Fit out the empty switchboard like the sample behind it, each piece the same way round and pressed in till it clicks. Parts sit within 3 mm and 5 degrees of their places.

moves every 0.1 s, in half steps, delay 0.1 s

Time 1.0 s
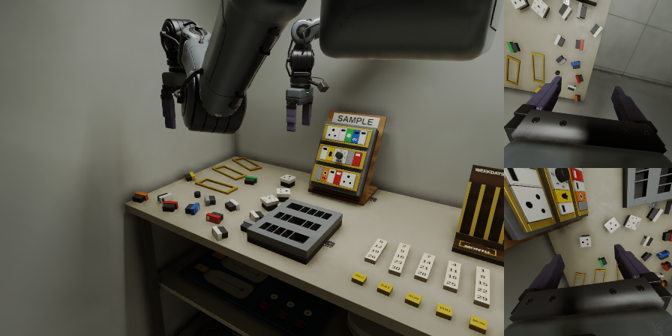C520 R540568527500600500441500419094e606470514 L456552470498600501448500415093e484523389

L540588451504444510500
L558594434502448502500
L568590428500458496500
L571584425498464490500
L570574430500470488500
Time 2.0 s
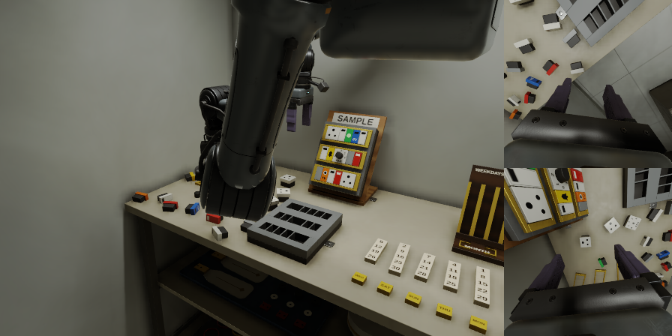C520 R540568527500600500441500419094e606470514 L481587443500600500507500400060e494545359

hold
hold
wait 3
L498500498500504500500
L496500492502510496500
L489502482504516494500
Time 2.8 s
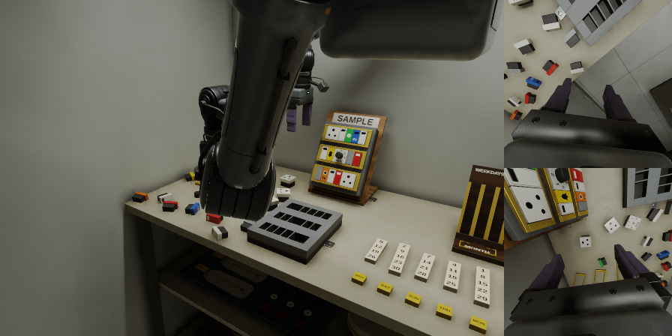C520 R540568527500600500441500419094e606470514 L481587443501600500504500400060e494545359

L483504473506520492500e529514469
L475504463508524492500e541518463
L468508449508528494500e545516456
L460514431508530496500e548514450
L451518414508530500500e552512444
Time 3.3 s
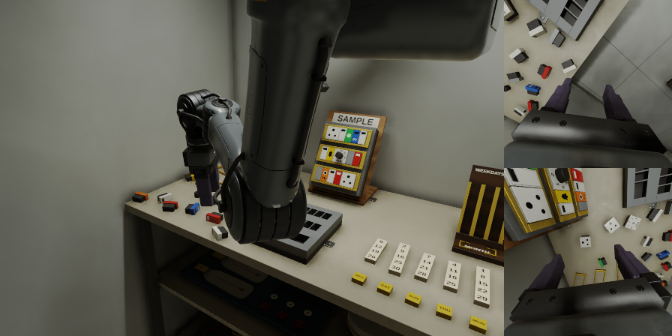C520 R540568527500600500441500419094e606470514 L474588432509599506482507402060e503549350

L448520400506530504500e554510442
L450522386502528506500e552506442
L454520378498528508500e550502444
L460518377496526510500e546498446
L468514383494524510500e540494451
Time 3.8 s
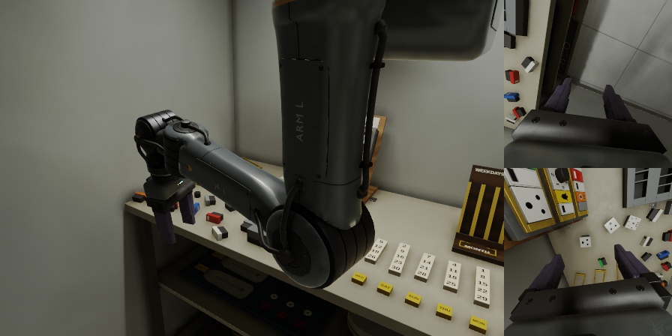C520 R540568527500600500441500419094e606470514 L460594401506600507455509411060e518551335

L476510397492520508500e533494459
L485506418492516506500e525494469
L490502444494510504500e515496477
L495500472496506504500e506498488
L498500492498502502500
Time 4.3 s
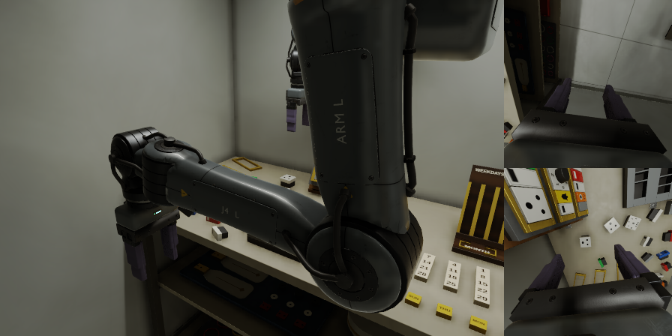C520 R540569527500600500441500419094e606470514 L455596379500600501441501419060e527550325

hold
hold
hold
hold
R496502500502498500500
R488506500504496502500
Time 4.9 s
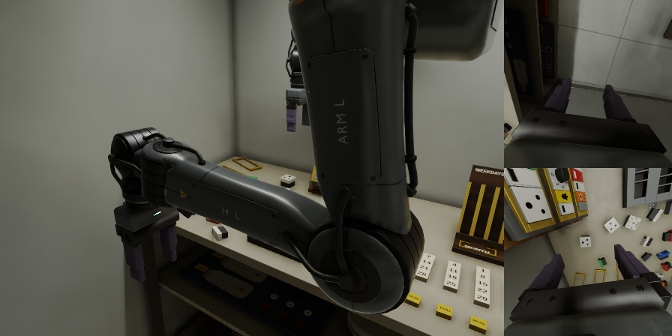C520 R540568527500600500441500419094e606470514 L455596378500600500441500419060e527550324

R480510499506492504500
R470512499510488504500e486514502
R460516497512486506500e482522503
R452520494514484508500e478526503
R446522490516482509500e480532501
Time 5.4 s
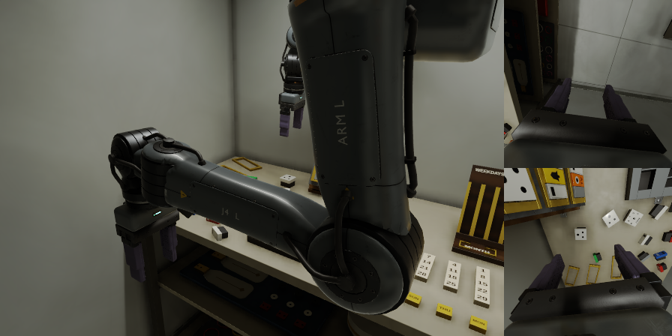C520 R532572527496600509449505414094e603473514 L455595378500600500441500419060e527550324

R439524484516482509500e478542499
R435526480518482511500e476544497
R433526474518482513500e480546495
R435522470518486513500e486552492
R439522468517490515500e488554488
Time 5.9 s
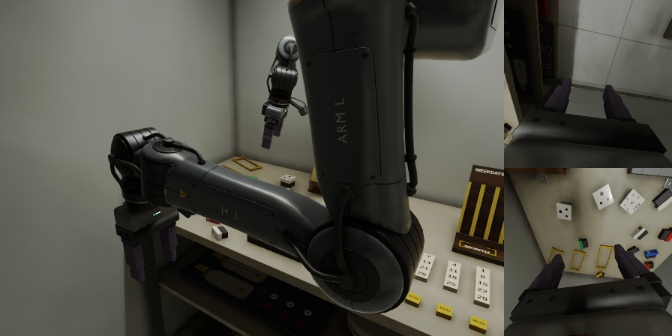C520 R515579521483596523464516408094e596484514 L455596378500600500441500419060e527549324

R445520466516492513500e491558484
R455516468516496513500e495558480
R463516467514500512500e499560478
R473514473512504510500e503560474
R483510477510506508500e507552474
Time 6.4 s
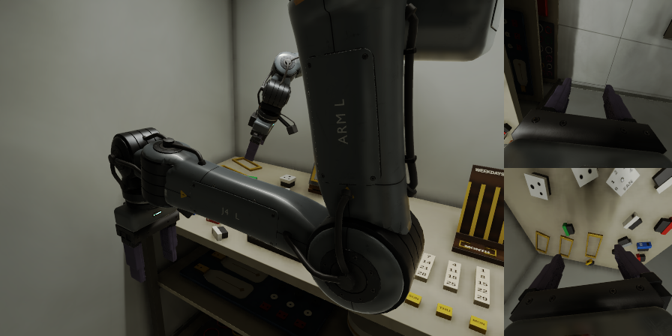C520 R502584512471588536465525410094e593500509 L455596378500600500441500419060e527550324

R491510480510508506500e509546474
R498510486508510504500e509542476
R504508490506510502500e511536478
R506506494506508502500e511528480
R506504496504506502500
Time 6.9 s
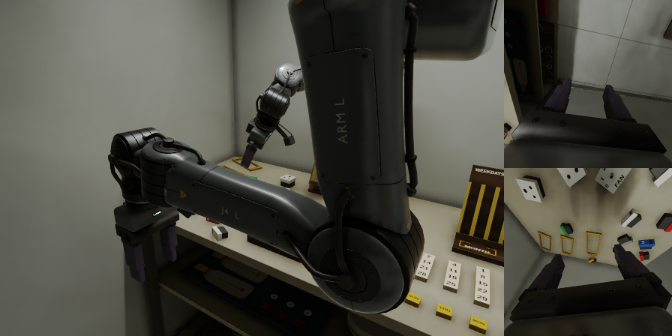C520 R501586508471584545456531415094e595513502 L455596378500600500441500419060e527549324

R506502496502504500500e506512490
R502500498502502500500e504510492
hold
hold
hold
hold
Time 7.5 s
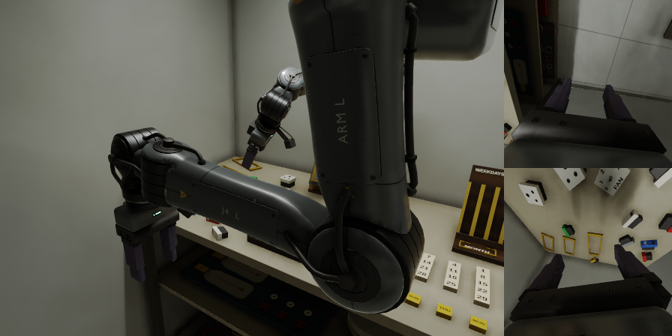C520 R501587507472583548454532417094e597516499 L455596378500600500441500419060e527549324

R494498496
R480496489500502504500e492516490
R461490477498502510500e489528480
R449486468498504512500e483540471
R445484464498508512500e479548459
R445482462494512512500e476554449
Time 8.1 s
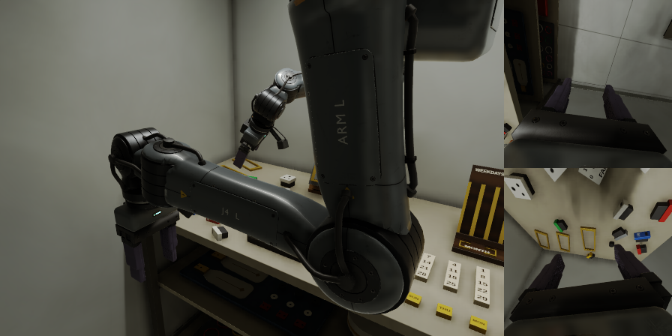C520 R494585503468582548450529418094e594522495 L455596378500600500441500419060e527550324

R451480462490518512500e476558439
R461482463488522510500e477562427
R477490465484526505500e479560419
R497500468480530499500e481554411
R515512469476532495500e487546406
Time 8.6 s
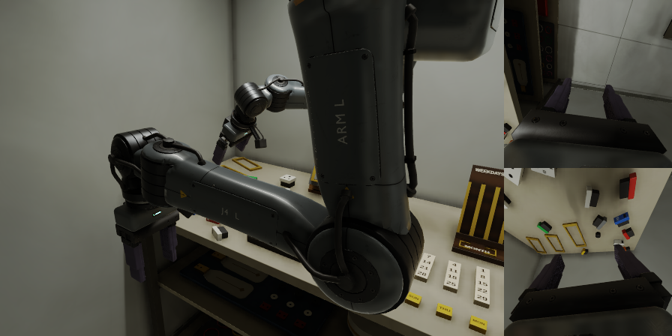C520 R482581492470584545434516427094e587539476 L455596378500600500441500419060e527550324

R531524465470532491500e489540404
R543532460468532489500
R549536456466528487500
R553536456465524485500e493518416
R550534454468522487500e496510430
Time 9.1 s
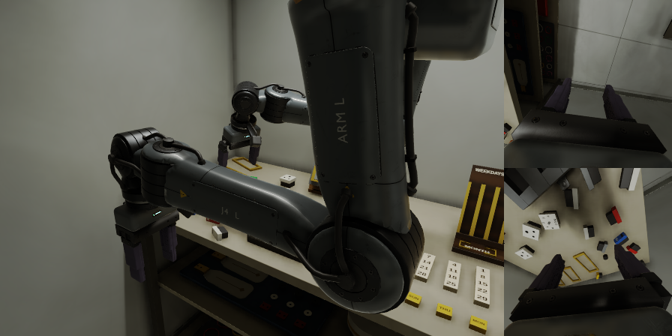C520 R491587482489596524415503447094e584550448 L455596378500600500441500419060e527549324

R543528458472518489500e496506442
R533520467478512491500
R521512477486508494500
R510506490
R502502498
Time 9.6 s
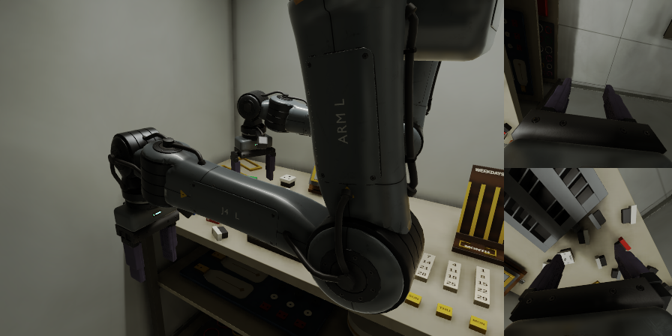C520 R502594472500600500409500459094e583551433 L455596378500600500441500419060e527550324

hold
hold
hold
R511508518500498500469
R521518537
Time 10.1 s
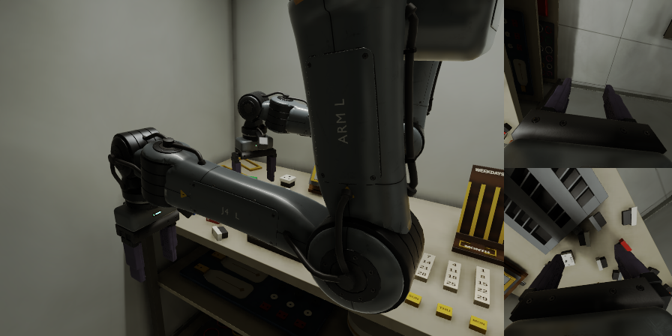C520 R502595472500600500409500459094e583551432 L455596378500600500441500419060e527550324

R536532565500496500500
R547544584500494500500
R545554578500494500500
R534556559
R519546533
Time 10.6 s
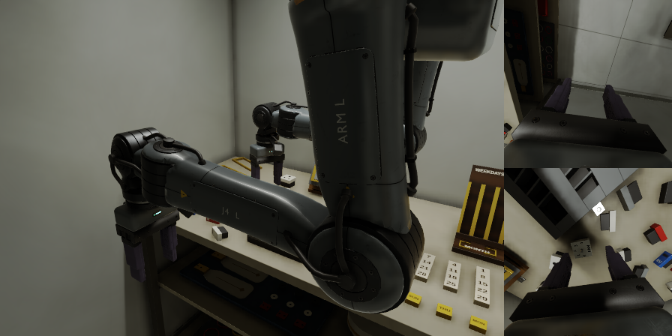C520 R513606490500600499410500456063e582551432 L455596378500600500441500419060e527550324

R508530512
R502516502
hold
R500500500
hold
R500500500500498498500
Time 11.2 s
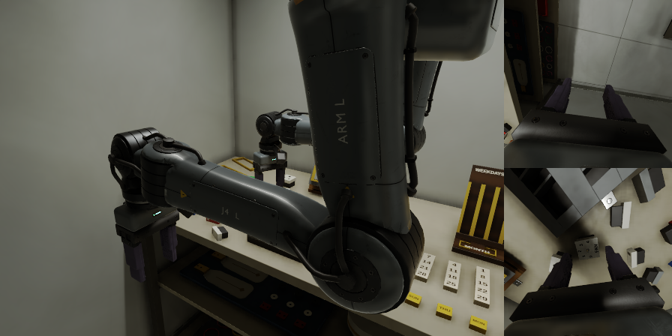C520 R514612493500600500410500456063e582551433 L455596378500600500441500419060e527550324

hold
R500500500500500500500
hold
hold
hold
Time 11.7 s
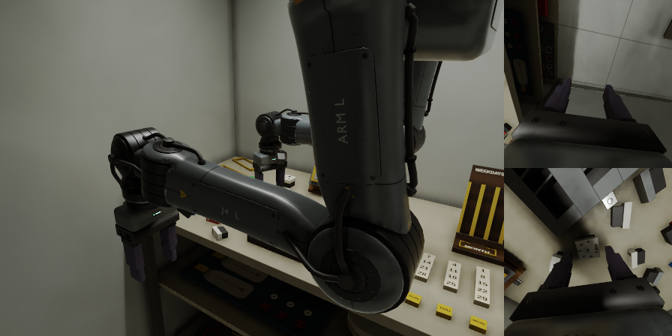C520 R514612493500600500411500455063e582551434 L455596378500600500441500419060e527550324

R500508498
R500518498500502500500
R500526496
R500530498
R500526498500500502500
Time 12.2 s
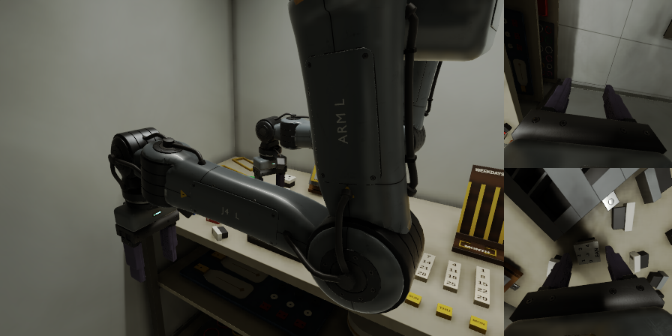C520 R514616493501600500410500456063e582551434 L455596378500600500441500419060e527550324

R500518500500500502460
R500508500500500500460
R500502500500500500460
R500500500
hold
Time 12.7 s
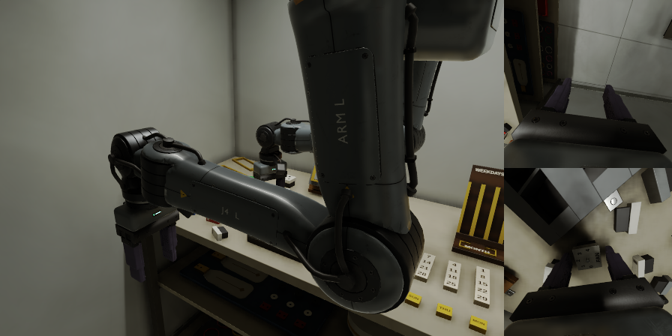C520 R514620493500600500410500456063e582551434 L455596378500600500441500419060e527550324

R500500500500500500460
R500500500500500500460
R500500500500500500490
R500498500500500500490
R500488500500500500490
R500474500
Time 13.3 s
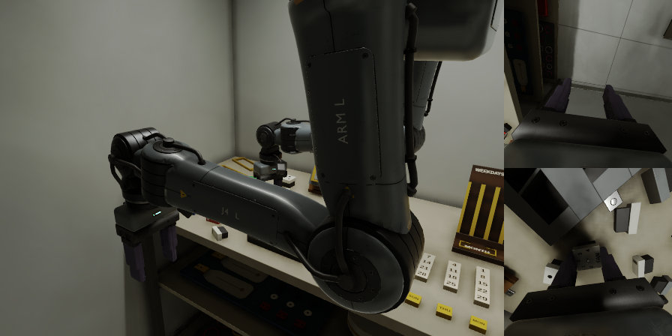C520 R514619492500600500410500456044e582551434 L455596378500600500441500419060e527550324

R502458496500498500500
R506448486500496500500
R517450461500486500500
R528460437500476498500
R539472413500468498500
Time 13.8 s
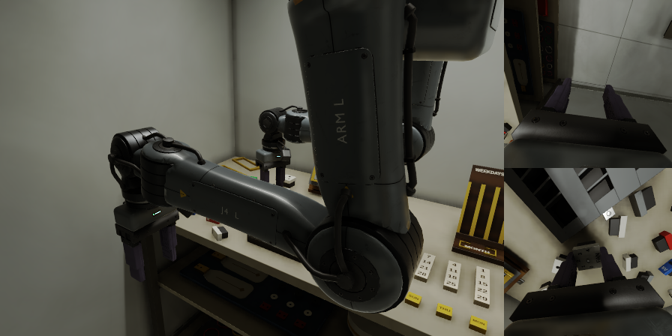C520 R517607487499600500414500449044e585551430 L455596379500600500441500419060e527550324

R545480400500464500500
R544486396500462500500
R543490402498464500500
R533504423498472500500
R522518447500480500500
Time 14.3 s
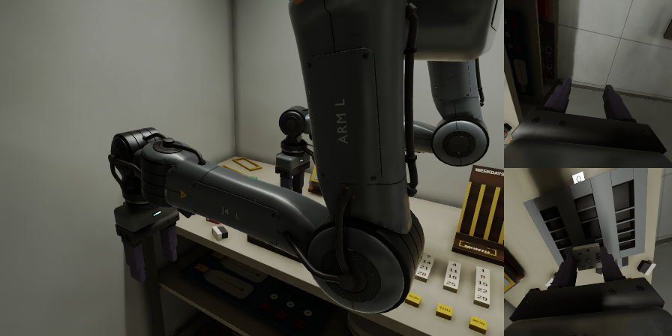C520 R529603460500600500436500424044e606547417 L455596378500600500441500419060e527550324

R511522474500490500500
R502522494
R498514500
hold
hold
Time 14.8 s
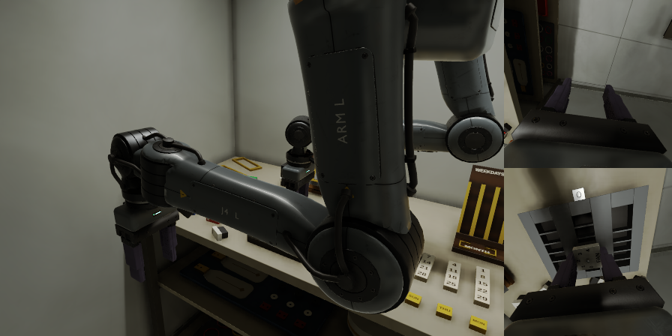C520 R531608455500600500441500419044e612545417 L455596378500600500441500419060e527550324

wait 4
R502506496
R504512494500498498500
R504516496
R500518500
R500522500
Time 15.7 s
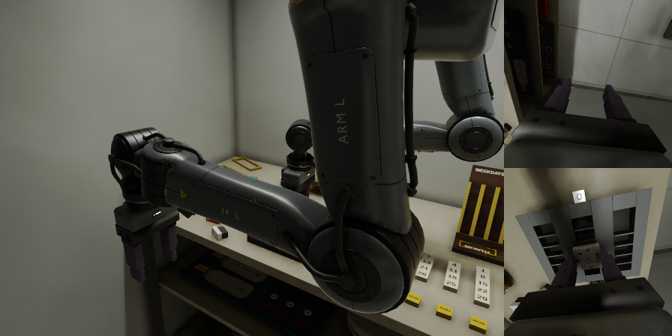C520 R531610454501600500441501419044e613545418 L455596378500600500441500419060e527550324

R500524500
R500526500
R500526500
R500526500
R500530500500500500500
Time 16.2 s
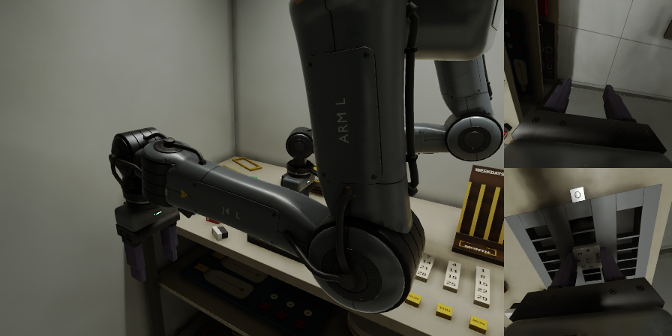C520 R531615454500600500441500419044e613545419 L456596378500600500441500419060e527549324

R500532500
R500530500
R500520500
R500512500
R500510500
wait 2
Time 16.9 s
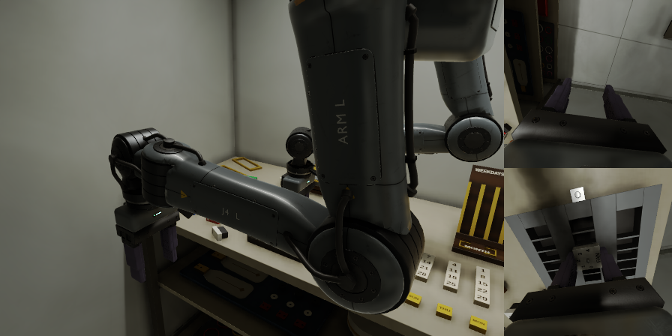C520 R531615454500600500441500419044e613546419 L455596378500600500441500419060e527550324

R500502500
R500496500
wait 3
R500496500500500500511
hold
hold
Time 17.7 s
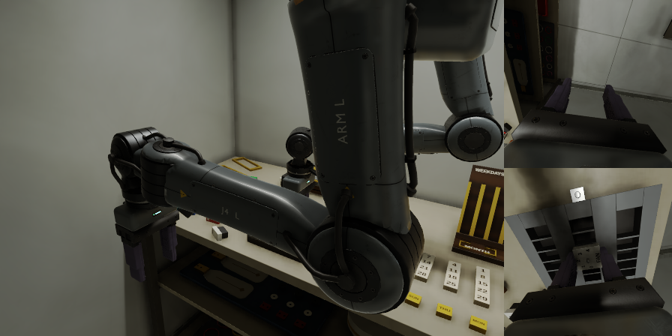C520 R531615454500600500441500419044e613545419 L455595378500600500441500419060e527550324

hold
hold
hold
R500494500
R500480500
R494468504500494498500
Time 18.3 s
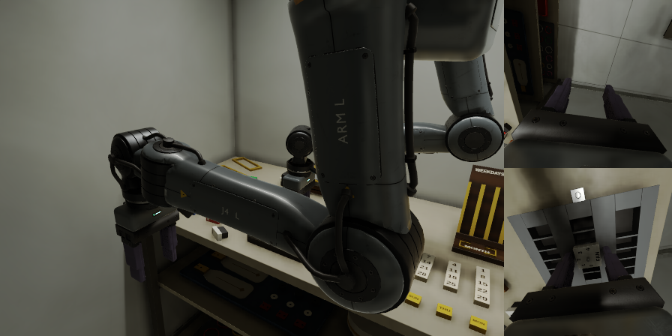C520 R531613454500600500441500419055e613545419 L455596378500600500441500419060e527550324

R484460513498482496500
R481466515498480496500
R488484508500488498500
R500496502500496500500e504500510
R492500508498490498491e495504516
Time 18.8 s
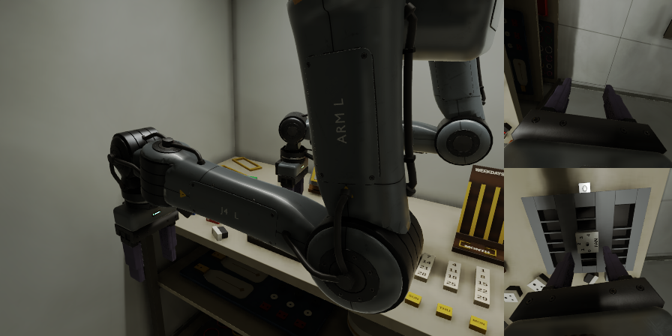C520 R528605456502600499451500413055e608547417 L455596378500600500441500419060e527550324

R463504531498456492500
R434508554498424486500
R422512567497410484500
R428520567499412484500
R444530552502428488500
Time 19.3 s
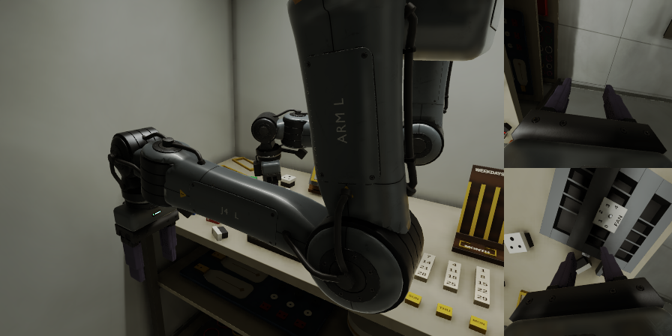C520 R514608469513599501508500400046e592551429 L455595378500600500441500419060e527549324

R463536535502452492500
R483534517500476496500
R494526506500492500500
R500514500
hold
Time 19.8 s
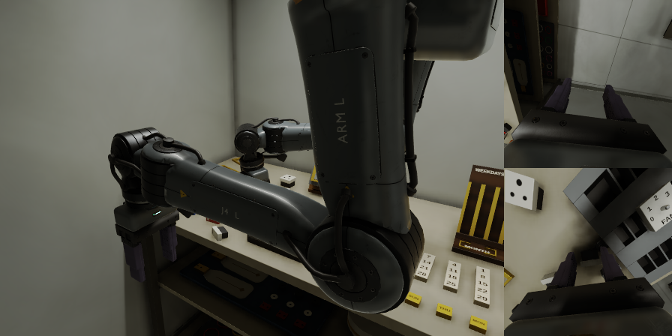C520 R507616475518598507539499408046e581551441 L455596378500600500441500419060e527549324

hold
hold
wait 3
R502508500
R504518500500502500500
R504528500
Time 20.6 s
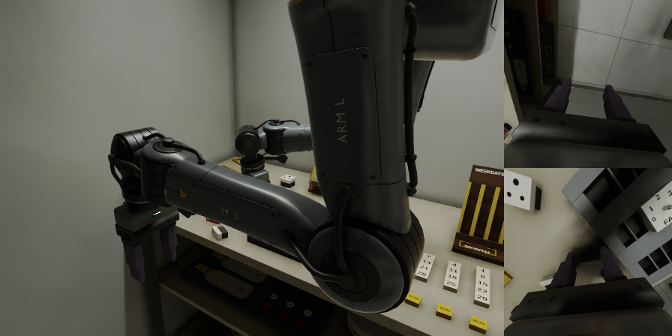C520 R507617475517598507538500408046e581551442 L455596378500600500441500419060e527549324

R506532502
R504526502
R504518502500500500460
R502510500500500500460
R502506500500500500460
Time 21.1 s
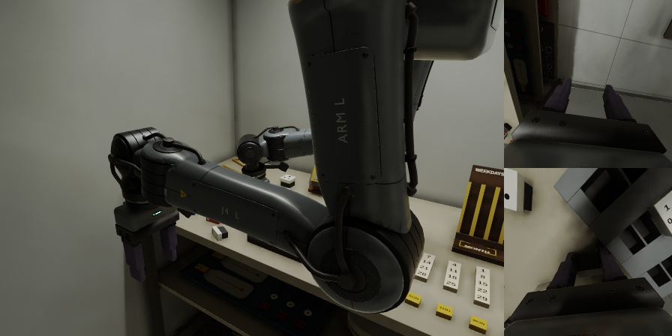C520 R508623476517598506537499407046e582550444 L455596378500600500441500419060e527549324

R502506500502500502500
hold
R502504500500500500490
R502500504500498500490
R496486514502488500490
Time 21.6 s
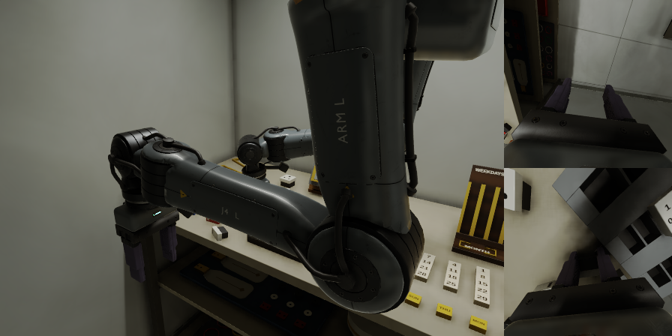C520 R508624475517598506538499407035e582550444 L455596378500600500441500419060e527549324

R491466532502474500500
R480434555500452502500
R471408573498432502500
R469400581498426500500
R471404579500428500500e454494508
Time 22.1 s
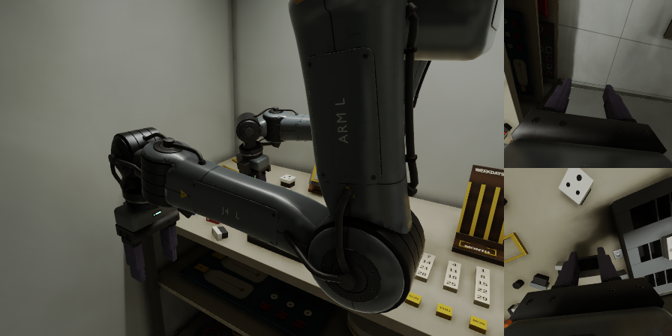C520 R504607489511599512573500432036e578550446 L455596378500600500441500419060e527549324

R478426559500444500500
R487454536500464498500
R495478518502482500500
hold
hold
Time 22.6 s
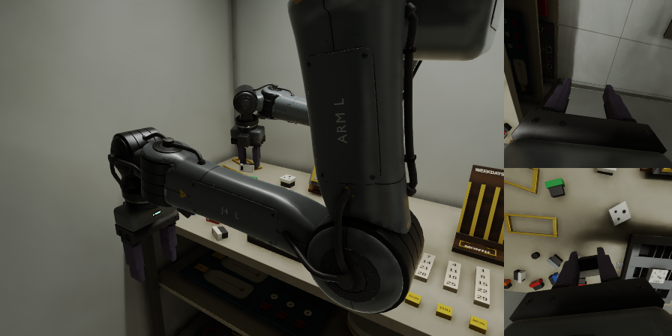C520 R499593501506599516593501464035e569549447 L455596378500600500441500419060e527549324

hold
hold
Re486498496
hold
Re472496495
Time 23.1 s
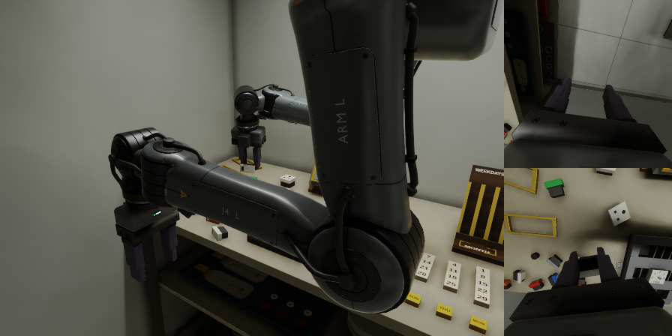C520 R499593501506599516593501464035e568548447 L455596378500600500441500419060e527549324

Re464492495
Re466492495
R500500500498500498500e468492495
Re466492493
R498498500e464490493
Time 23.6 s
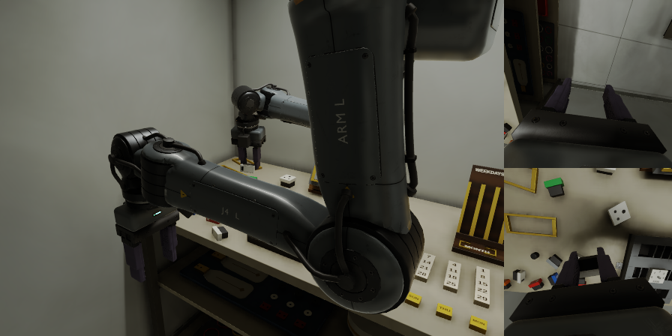C520 R499593501506599515593500464035e560547445 L455596378500600500441500419060e527550324

R484498497498502502500e466488497 L502494512502488498500
R466496493494502504500 L509488530506474496500
R436490490486502510500 L516476559512450496500
R401486485479504517500 L523464587518424495500
R379484480475504519500 L526458603522408495500
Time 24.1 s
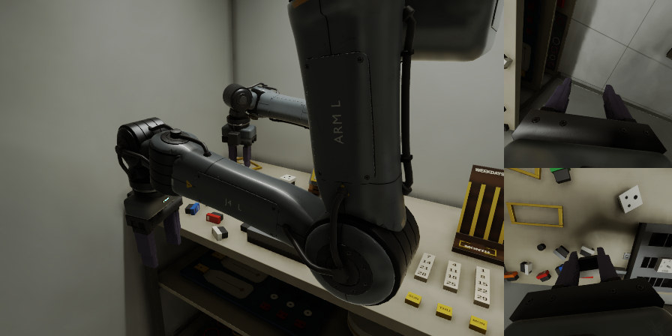C520 R488592499500600508592502462035e550543446 L458592388502600507467507406060e527550327

R371482478475504521500 L526454609524400499500
R381482476475504523500 L522456601522406503500
R395486474475504523500 L519460591520416505500
R403488465473502523500 L517464585520422507500
R408488441465502531500 L513476578516428509500
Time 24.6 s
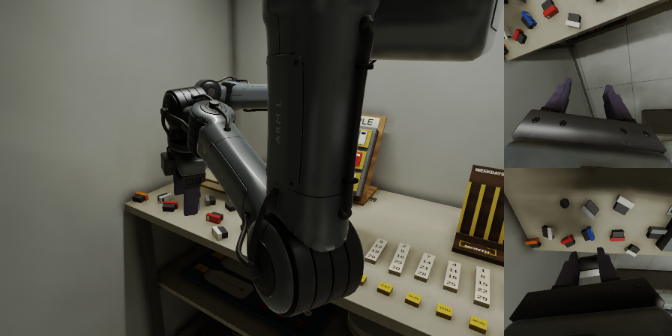C520 R456588492482597483590510457035e537531459 L465580416485596523549528418060e511551324

R415490413457502542500 L506490564512440510500
R430496390452500548500 L499504538506462508500
R454498382450498550500 L497512518502482504500
R492504384455498544500 L498508506502494500500
R524508395465498537500
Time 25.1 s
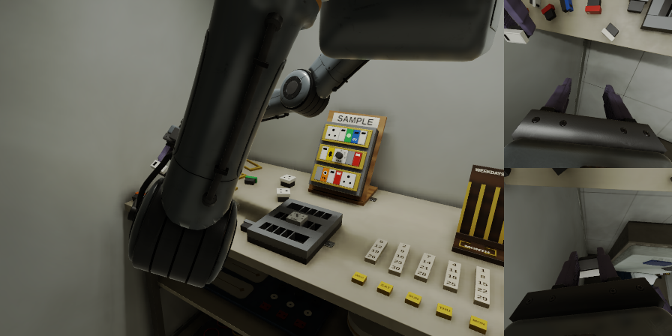C520 R438585466448568448583525450035e532529455 L465579428469593521575537445060e482546329

R537510421477498527500
R538508445485496517500
R535506459488496512500e544528492
R535508457488498512500e562534508
R550512440487496516500e578538499
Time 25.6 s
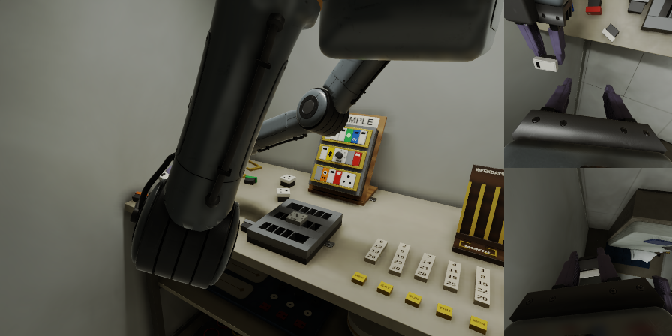C520 R447587447438545436578532446035e541539444 L465579428470593522575537445060e482546329

R565514420483494523500e585540483
R559512426483494521500e571532479
R540506451486496514500e548518488
R519502477e524508497
R506502494498500502500
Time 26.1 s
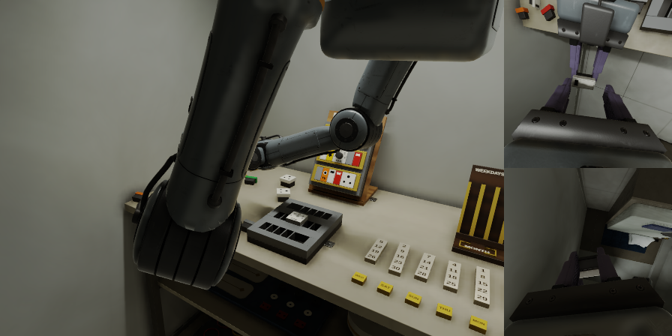C520 R460590430435526429575537445035e560548441 L465579428470593522575537445060e483546328

R500500500
R500500500
hold
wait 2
L496506502
L492512504
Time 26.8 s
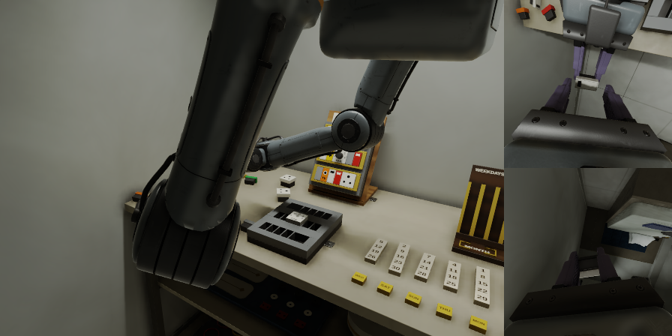C520 R461590430434526429575537445035e561548440 L465579428470593522575537445060e482546329

L492518504500502498500
L490522504
L492518504
L496512504500500500460
L498506502500500500460
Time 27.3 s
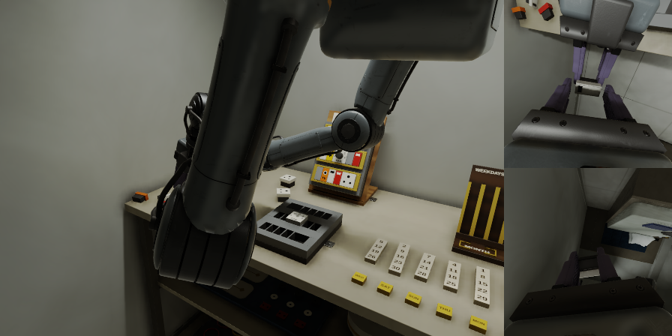C520 R461590430434526429575537445035e561548440 L463584429471593522575537444060e487548329

L500502500500500500460
hold
hold
L500500500500500500460
L500500500500500500490
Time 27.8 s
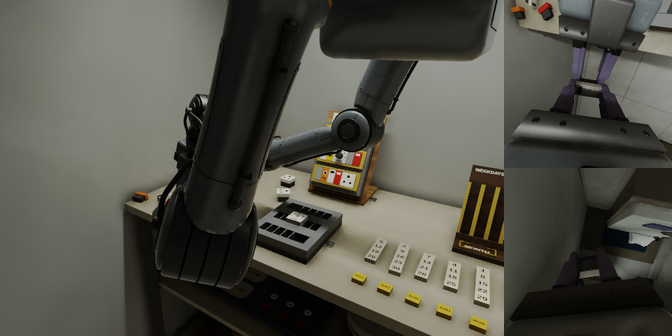C520 R461590430434526429575537445035e561548440 L463584429471593522575537444044e487548330

L500500500500500500490
R500500500500500500517 L500500500500500500490
hold
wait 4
R502500502
R508496510e510500512
